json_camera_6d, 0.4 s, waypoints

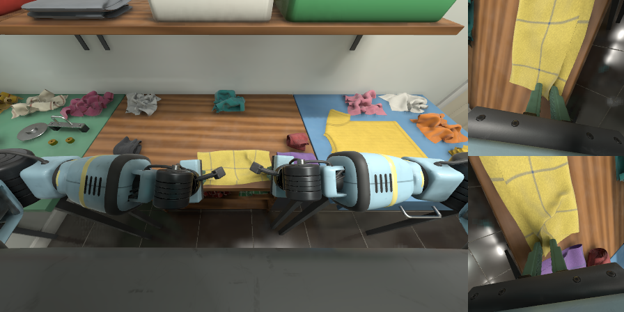R 126 57 534, -8 2 100, 6 -100 2, 16. L -107 69 524, 8 3 100, 6 100 -3, 16. Base. Head 0 54. Camera 1271, 0 -58 -81
{"right": {"position": [0.126, 0.057, 0.534], "rotation": [-0.995, -0.063, -0.081, 0.061, -0.998, 0.025], "gripper": 0.016}, "left": {"position": [-0.107, 0.069, 0.524], "rotation": [0.995, -0.060, -0.074, 0.058, 0.998, -0.030], "gripper": 0.016}, "base": [0.000, 0.000, 0.000], "head": [0.002, 0.949]}

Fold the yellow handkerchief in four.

{"right": {"position": [0.126, 0.074, 0.510], "rotation": [-0.995, -0.063, -0.080, 0.061, -0.998, 0.024], "gripper": 0.016}, "left": {"position": [-0.107, 0.085, 0.499], "rotation": [0.995, -0.059, -0.074, 0.057, 0.998, -0.029], "gripper": 0.016}, "base": [0.000, 0.000, 0.000], "head": [0.001, 0.948]}
